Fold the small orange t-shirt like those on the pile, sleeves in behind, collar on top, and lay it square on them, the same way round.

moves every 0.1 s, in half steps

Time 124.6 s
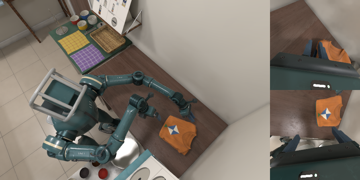C561 R511723326534594494585467459110e451700273 L588765331557566451463467413022e493728399

L501498503
hold
hold
hold
L502504501498502499487
L504508500497504501500
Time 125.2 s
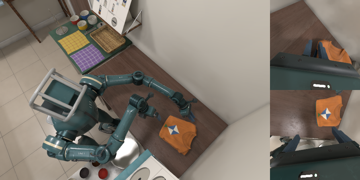C561 R511723326534594494585467459110e451700273 L588765331557566451462468413022e493728400

L506514501495504502500
L505516498493504501500
L506518501493506501500
L507516499492506503500
L506518497492506503500
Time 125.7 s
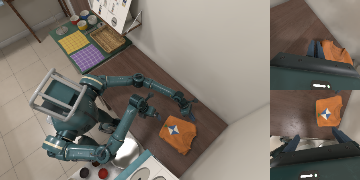C561 R511722326534594494585467459110e451700273 L590769331553563444459462417007e493732397

L505518494490508502500
L505520494491506500500
L505520491492506498500
L505518491492506498500
L503516490493504501500
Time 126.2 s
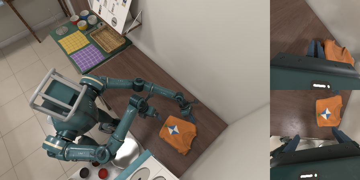C561 R511723326534594494585467459110e451700273 L591774329550558436454455424007e493737390

L502508492496502500500
L501502494
L499500493
L497500489
L496500491
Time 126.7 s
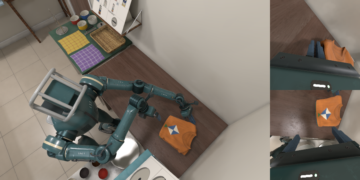C561 R511723326534594494585467459110e451700273 L591775327549557434453454425007e493737387

L494500490
L494500490
L492500489
L491500491
L492500494
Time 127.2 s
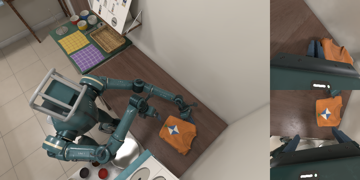C561 R511723326534594494585467459110e451700273 L589775324549557434453454425007e493738390

L494500495
L495500493
hold
hold
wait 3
L502500505
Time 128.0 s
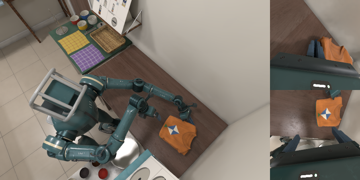C561 R511723326534594494585467459110e451700273 L588775323549557434453454425007e493738391

L507498513
L510496519
L509494518
L506490514503502499500
L504486514505502498500
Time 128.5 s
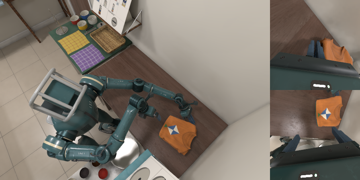C561 R511723326534594494585467459110e451700273 L590774327549557434453454425007e493737390

L502480510509502496500
L500474509512500495500
L500468509514500496500
L499466506514502496500
L498466504514502496500
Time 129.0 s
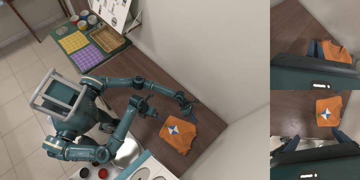C561 R511723326534594494585467459110e451700273 L590766329550562440450464421007e494732393

L496470503511500497500
L496472500511500497500
L495474497510500494500
L494478495509500496500
L495480497508500497500
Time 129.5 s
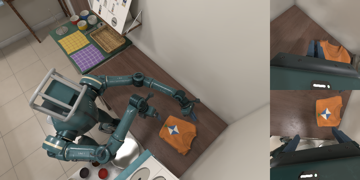C561 R511723326534594494585467459110e451700273 L589759329553565446448474418007e494726396

L495484497506500497500
L496486498506500497500
L498492499
hold
hold
hold
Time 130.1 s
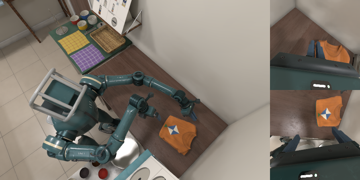C561 R511723326534594494585467459110e451700273 L588756329554567449448479417007e494724396

R496492498 L497500494
R494486499499498497500e493482492 L493498487501500498500
R492478498500498496500e489472487 L490498484504500497500
R488474496500498496500 L489496483505500498500
R487470495498498495500 L486498479505500498500
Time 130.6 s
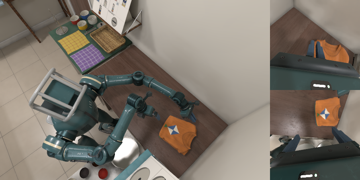C561 R510718325536593495585465461110e449696271 L586756326555567450448481417007e494723396

R486466497499498493500 L485498476504500497500
R486464497499498493500e486472488 L485498476506500497500
R484462496499498493500e481462488 L484498474506500497500
R482460495499498493500e481466488 L482496470506500497500
R482458495499498493500 L480496469506502497500
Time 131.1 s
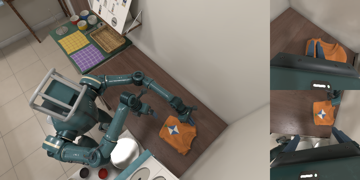C561 R505708324543590495583458463110e446688268 L581755319557568454447487416007e494721394

R482456495499496493500 L481498467509500496500
R481456497499496493500e481470490 L479500466509500496500
R482456495499498493500e473462491 L477498466509500496500
R482456495498498490500 L477498466508500497500
R482458495497496492500 L478500464508500497500
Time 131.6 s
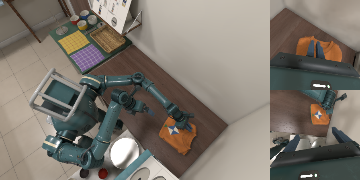C561 R501696323550587495580452465110e440680266 L576755310560569459447496415007e494718390

R484460496499496493500e479472493 L478500461507500495500
R485462494501498494500e473468491 L477500463507500495500
R484466496499498493500e477472492 L477500463506500497500
R486470497498498495500 L478502461506500497500
R490472497500498496500 L476504460506500497500
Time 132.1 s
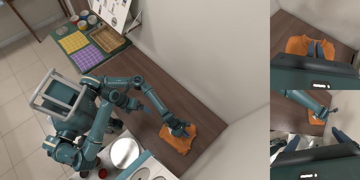C561 R497687322555583495578446468110e435674265 L569755300562569464447503416007e494716383

R490476497500498496500 L476504460506500497500
R492482498 L476504460506500497500
L477504463506500497500
R500498500 L478506464505500496500
L480506465505500496500e492490469
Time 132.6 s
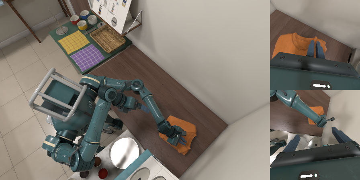C561 R495683321557582496577445469110e433672264 L563756289565569467447510416007e492715374

L479506466506500497500e491490466
L483504468506500497500e491500470
L484508471505500498500e492506473
L484510474504500497500e492504476
L486510475504500497500
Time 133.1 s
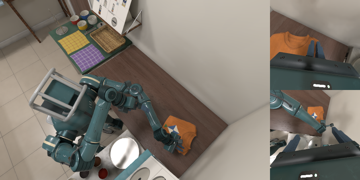C561 R495683321557582496577445469110e433672264 L558758282566569470447515417007e490715366

L489512478504500497500
L489516478504500497500
L490516481504500497500
L492516485
L493514487503500499500
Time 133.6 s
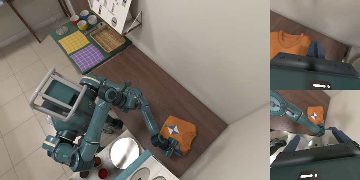C561 R495683321557582496577445469110e433672264 L555762276568568473448519417007e488717360

L494512490
L497506494
L499502497
hold
hold
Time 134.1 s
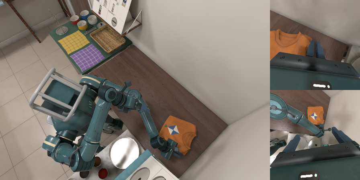C561 R495683321557582496577445469110e433672264 L554764274568568473448520417007e487718358

L501504498501500498500
L502508496504500497500
L504512493504500497500
L504512493504500497500
L504516493505500496500
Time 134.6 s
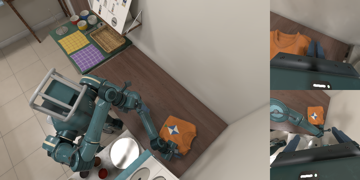C561 R495683321557582496577445469110e433672264 L555766273570567475448524418007e486719355

L506516492505500496500
L507518490505500494500
L508518493505500494500
L508522493507502495500
L512522495507502495500
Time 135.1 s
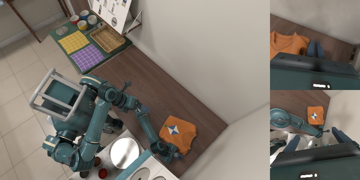C561 R495683321557582496577445469110e433672264 L557771271573565478449530419007e483723349

L512522495505500494500
L512522495506500492500
L510516498505500494500
L508510502505500496500
L509502509504500497500
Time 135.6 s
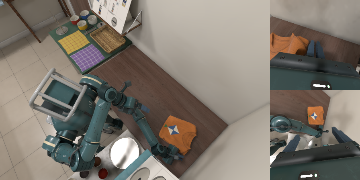C561 R495683321557582496577445469110e433672264 L560776271576562482451537421007e479728344

L510500512
L510498515
L510500516
L510500519
L510500516
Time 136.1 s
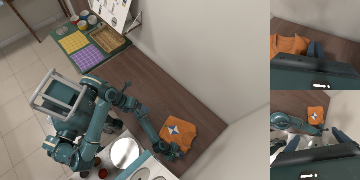C561 R495683321557582496577445469110e433672264 L562776274576562482451538422007e481728347

L508500515
L508500515
L507498513
L506498510
L504498509
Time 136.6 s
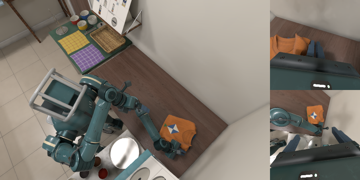C561 R495683321557582496577445469110e433672264 L564776278576562482451538422007e484727351

L503498508
L503496508
L503496506
L502496505
hold
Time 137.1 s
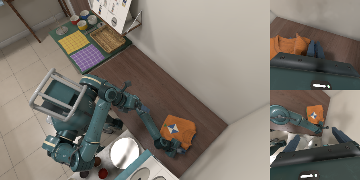C561 R495683321557582496577445469110e433672264 L565775280576562482451538422007e485726353

L501498503
hold
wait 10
L498500499
L496500495
L494498490
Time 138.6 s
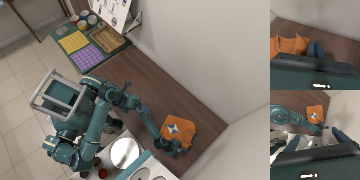C561 R495683321557582496577445469110e433672264 L565775280576562482451538422007e485725353

L491496486497500501500
L488496485
L487494486
L489490487499500502500
L491486491495500504500
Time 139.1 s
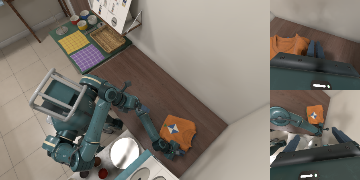C561 R495683321557582496577445469110e433672264 L562773276576562481451537421007e484725351

L490482493495500506500
L490478497493500505500
L492474498493500505500
L493472501493500505500
L493474501495500506500
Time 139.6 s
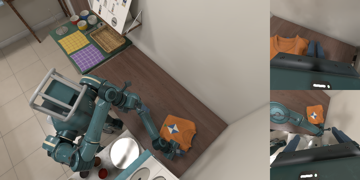C561 R495683321557582496577445469110e433672264 L559767275573565477449529419007e485721354

L495476504493500505500
L499478506493500505500
L502482510493500505500
L502482510494500503500
L503482511494500503500
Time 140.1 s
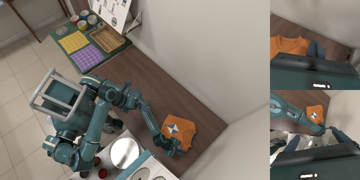C561 R495683321557582496577445469110e433672264 L559761277570566473448521417007e488717359

L505484512
L503488511496500503500
L503492508496500503500
hold
hold
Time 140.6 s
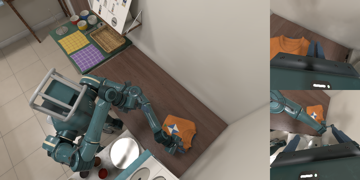C561 R495683321557582496577445469110e433672264 L560758279568567471447517417007e489716363

hold
L503500508499500502500
L506498514497500501500
L510498519496500503500
L511498522496500503500
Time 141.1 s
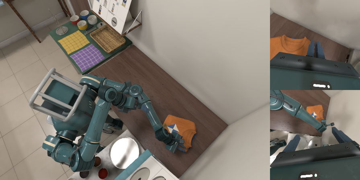C561 R495683321557582496577445469110e433672264 L561758282567568470447515416007e490716365

L513498527496500503500
L515496528494500503500
L515496531493500505500
L516498533494500503500
L517498536494498503500
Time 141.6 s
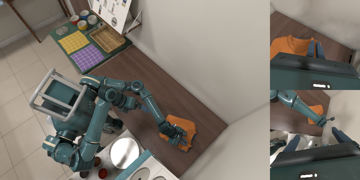C561 R495683321557582496577445469110e433672264 L566757291565568466447509416007e492716374

L519498537493500505500
L521498538493500505500
L522500541493500505500
L521500542493500505500
L522500543491500504500e504502536
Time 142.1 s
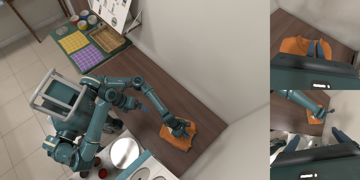C561 R495683321557582496577445469110e433672264 L571757300562568462447501415007e494718383

L522500543492500503500e501500537
L523502546492500503500
L523500546492500503500
L524500544492500503500
L524504544494500503500
